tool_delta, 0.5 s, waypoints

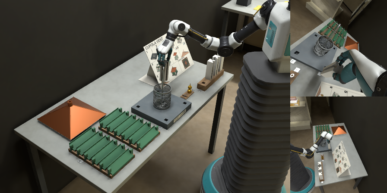R 127 990 1733, -2 100 4, -66 2 -76, 33, tips 15 22 124, 25 70 125, 7 70 125, -10 43 56, -22 41 51. Base. Camera 1222, 0 58 81, 100 -1 0

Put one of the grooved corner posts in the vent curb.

R489543524499503493485t501520495i499491498m499488496r500499500l501499501 B500500500
